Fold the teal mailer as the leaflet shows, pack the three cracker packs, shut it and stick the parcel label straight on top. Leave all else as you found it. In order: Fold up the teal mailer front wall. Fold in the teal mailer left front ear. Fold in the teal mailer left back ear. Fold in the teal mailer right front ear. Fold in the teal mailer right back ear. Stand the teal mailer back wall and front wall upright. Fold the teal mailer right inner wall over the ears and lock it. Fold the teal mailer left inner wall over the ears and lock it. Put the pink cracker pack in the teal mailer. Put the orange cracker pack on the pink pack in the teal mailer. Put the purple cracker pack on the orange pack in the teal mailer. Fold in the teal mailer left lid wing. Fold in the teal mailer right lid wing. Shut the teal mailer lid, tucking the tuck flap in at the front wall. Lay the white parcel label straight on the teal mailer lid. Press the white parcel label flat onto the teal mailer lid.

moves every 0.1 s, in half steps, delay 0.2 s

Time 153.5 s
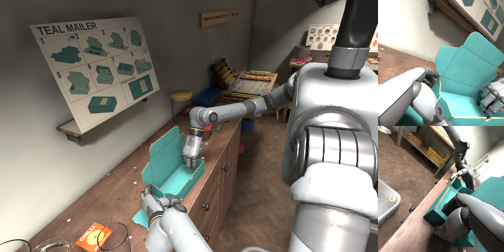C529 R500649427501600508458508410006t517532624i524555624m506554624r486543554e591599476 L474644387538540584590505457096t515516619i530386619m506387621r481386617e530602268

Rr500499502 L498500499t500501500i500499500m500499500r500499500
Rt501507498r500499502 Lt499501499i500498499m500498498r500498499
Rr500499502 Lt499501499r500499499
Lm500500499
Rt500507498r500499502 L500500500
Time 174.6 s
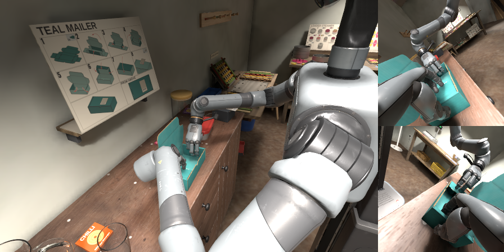C529 R502648448498600493471493405003t517533624i524554623m506552623r486543556e595594480 L486639405509597523465525410047t517482623i527417625m506421624r487460567e500595289

L498516499t500497500i500504500m500504500
L498508493499502502500t500495500i500503500m500503500r500500499
L499504491504502499500t500495500r500500498
L500502492505502497500t500495499i500504499m500503499r500500497
L500504492505502497500t500496499i500505499m500504499
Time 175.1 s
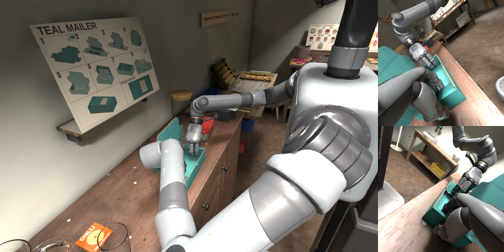C529 R502648448498600493471492405003t517533623i524554624m506552623r486543556e595594480 L486643405503600506462506408042t517480624i526424625m506421624r487460567e496594295

L500504492505504497500t500497499
L500502492505504497500m500503500
L500502494505502497500t500499500i500504500m500503500r500499499
Ri499485493m500488493 L500502494505502497500t500499500
L500502492505502497500t500499500i500504500
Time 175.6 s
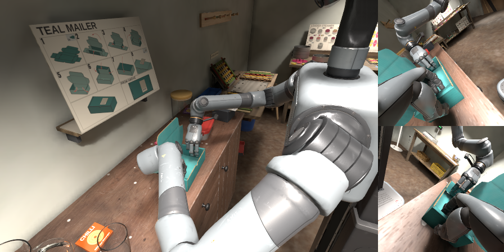C529 R502648448498600493471492405003t517533623i524554624m506553623r486543556e594594480 L486643404505599511459512409033t517474623i526425624m506424624r487460564e498594292

L499504491505502497500t500498500i500505500m500503500
L499504491505504497500
L499502491505504497500
L500502492505502497500
L500502492t500498500i499506499m500503500
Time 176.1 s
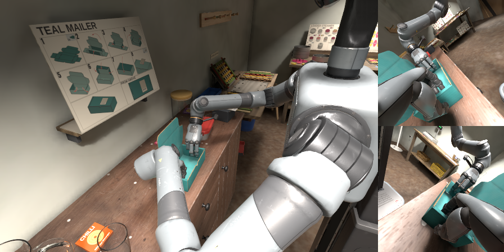C529 R502648448498600493471492405003t517534623i524554624m506553623r486544556e594594480 L486643402508598516458518411029t517472623i526426625m506426624r487459563e499595290

L499502496
hold
Lt500499500i499506499m500503499
hold
hold
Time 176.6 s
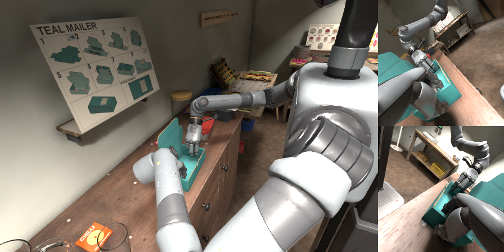C529 R502648448498600493471492405003t517534623i524554624m506553623r486544556e594594480 L486644401509598518457520412026t517470622i526427625m506428625r487459563e500595289

hold
hold
Rt504531487i499484493m500487492
hold
hold
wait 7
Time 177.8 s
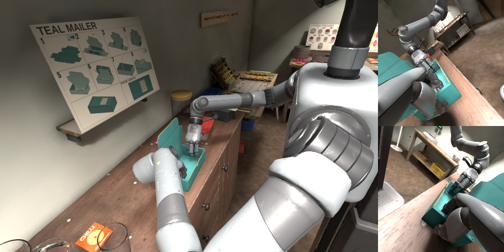C529 R502648448498600493471492405003t517534624i524554624m506553622r486544556e594594480 L486644401509598518457520412025t517470623i526428625m506429624r487459563e500595289

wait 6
Lt500499500i500506499m500502500
Lt500497499m500503499
Rt505530487i499484492 Lt500496499i499507499
Lt500496499i499507499m500504499
Lt500496499i499508498m500504499r500500499
Lt501496499i499508498m500504499
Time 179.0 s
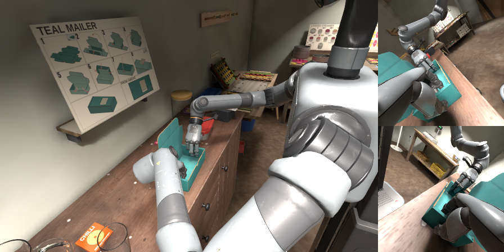C529 R502648448498600493471492405003t517533624i524554624m506553622r486544556e594594480 L486644401509598518457520412020t517467622i526430625m506430624r487459563e500595289

Lt501495499i499508498m500504499
Lt501494499m500504499r500500499
Lt501494498i499508498m500505499
Lt501493498i499509498m500505499r500500499
Lt501492497m500506498r500500499
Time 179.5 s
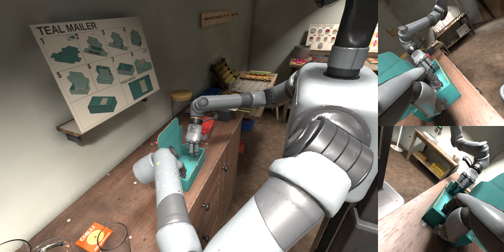C529 R502648448498600493471492405003t517533624i524554624m506553622r486544556e594594480 L486644401509598518457520412014t518463621i525433624m506433623r487459562e500595289

L498500499497500501500t501491497i499510498r500500498
L498502499495500503500t500495499i500505499m500503499r500500499
L498502499492500504500t501500500i500500499m500499500r500500501
L500504500t500501500i500499500
Lt500502500i500498500m500498500
Lt500503500i500498500m500498500
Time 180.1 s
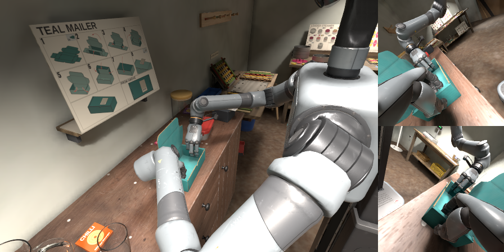C529 R502648447498600493471492405003t517533624i524554624m506553622r486544556e594594480 L486644401507599515457517411014t517464622i525433625m506433623r487459560e499594290

Lt500500499i500501500m500501500
Lt500501500i500500499m500499500
Rt504530488i499483492m500486491 Lt499506502i500499500m500498501r500501505
Lt500503502i500502500m500500501r500501504
Lt500496500i500505500m500504500r500500501
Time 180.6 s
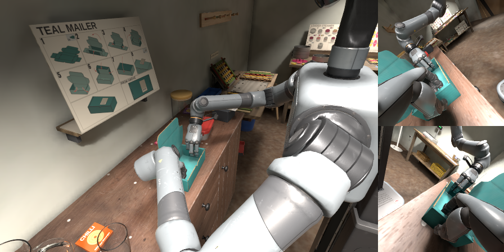C529 R502648448498600493471492405003t517533624i524554624m506553622r486544556e594594480 L486644401507599514457516411019t517466621i526430624m506430624r487459561e499594290

Lt501487497i499509499m500507498r500500497
Lt501488496i499508498m500507497
Lt501488495i499508497m500507497r500500497
L498500499t502486494i499510497m500508497r500500497
Lt503480491i499513496m500511496
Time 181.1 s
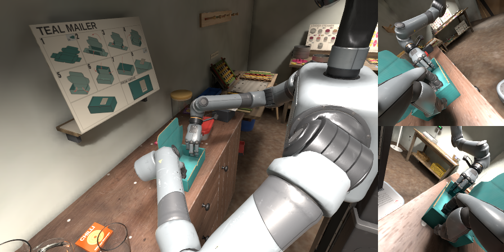C529 R502648448498600493471492405003t517533624i524554624m506553622r486544556e594594480 L486645401507599514457516411014t517463621i525432624m506433623r487460562e499594290

Lt503480491r500499497
Lt503478491i499515496m500513496
Li499516496r500499498
Lm500513495r500499498
Lt503478490
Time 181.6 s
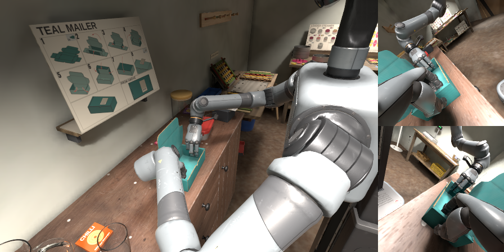C529 R502648448498600493471492405003t517533624i524554624m506553622r486544556e594594480 L486645401507599514457516411012t517462621i525432624m506433623r487459558e499594290

Lm500513495r500499499
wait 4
L500498500497500501500t503480491i499514496m500512495
L499496502t502485494i499510497m500509497
L501496503497500501500t501495498i500504499m500503499
L501496503t500501500i500499500m500499500
Lt500501500
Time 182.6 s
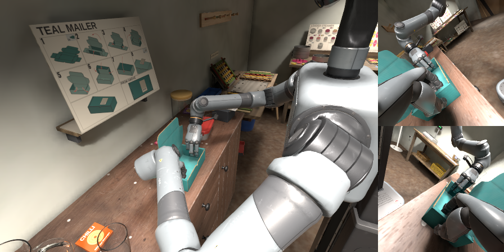C529 R502648448498600493471492405003t517533624i524554624m506552622r486544556e594594480 L486644401507599513457515411012t517462621i525433624m506433624r486457556e499594290

Lt500501500i500498500m500498500
Lt500500501i500502500m500502500r500502510
Lt501488497i499509498m500508498r500502508
Lt503477491i499515496m500514495r500501504
Lt504473488i499516495m500514494r500500497
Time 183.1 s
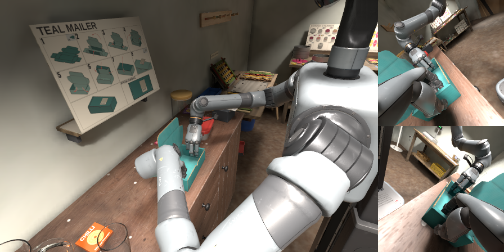C529 R502648448498600493471492405003t517533624i524554624m506552622r486544556e594594480 L486644401506599513457514411019t517465622i526430625m506431624r487458558e499594290

R501502503 L499500502i499515496m500514495r500500497
Lr500500497
Lr500500497
Lt504474488
hold
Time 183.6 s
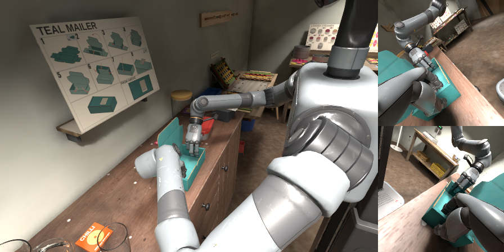C529 R502648448498600493471492405003t517533624i524554624m506552622r486544556e594594480 L486644401506599513457514411012t517462622i525434624m506434624r487459560e499594291

Lr500499499
hold
hold
Lm500513494r500499499
R500502500
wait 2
L499500497497500501500
hold
L497500495497500501500
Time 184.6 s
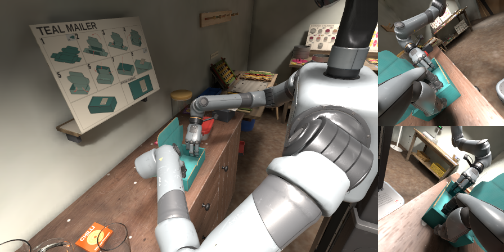C529 R502648448498600493471492405003t517533624i524554624m506552622r486544556e594594480 L486644401506599513457514411012t517462622i525434624m506435624r486458557e499594291

L498502493497500501500
Rt505529488i499482491 L496502492496500501500
L496502492
L497502491497500501500
hold
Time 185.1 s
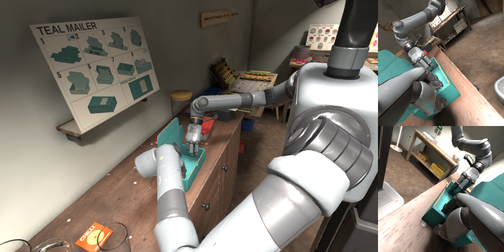C529 R502648447498600492471492405003t517533624i524554624m506553622r486544556e594594480 L486644401505599511456512411012t517462622i525433625m506434624r486458557e498593291

L496502492496500501500
L496502492
hold
hold
L498502493504500499500
L498502493509498497500
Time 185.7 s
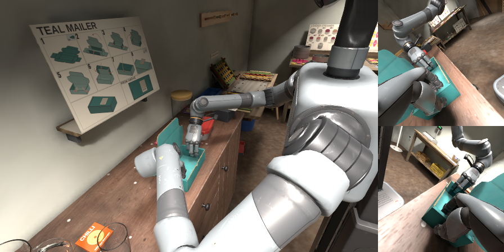C529 R502648447498600492471492405003t517534624i524554624m506553622r486544556e594594479 L486644400505599510456511411012t517461622i525432625m506433624r486458557e498593290

L497502495510498495500
L497502495511500493500
L497502497513500493500
R502502507 L499500497514500494500
L501500498513500493500t504477489i499517495m500516494e509502492
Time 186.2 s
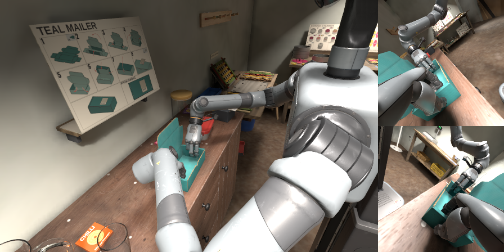C529 R502648447498600492471492405003t517533624i524554624m506553622r486544556e594594480 L486644400509598518457521412011t517460622i525432625m506433624r486458557e500595288

L498500499513500493500
L498500499513500493500
L500500500513500493500
L500498500509500497500
hold
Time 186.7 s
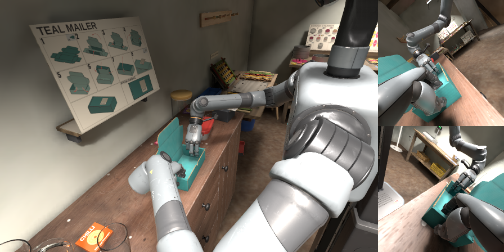C529 R502648448498600492471492405003t517533624i524554624m506553622r486544556e594594480 L486644400514595529458532415011t517460621i525432625m506433625r486458557e503596287

hold
hold
hold
hold
R500502500 L500500500
